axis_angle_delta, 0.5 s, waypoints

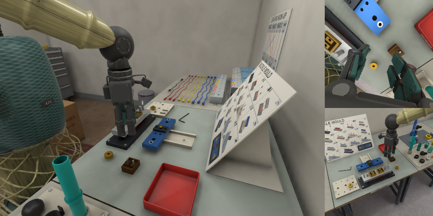R 672 -137 120, -1 1 -100, 38 -93 -2, 52. Camera 896 -526 372, -25 88 -41, 97 26 -2

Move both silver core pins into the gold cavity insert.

position: 2.6 -5.4 -3.8; rotation: -0.01 0.00 -1.00 28.8
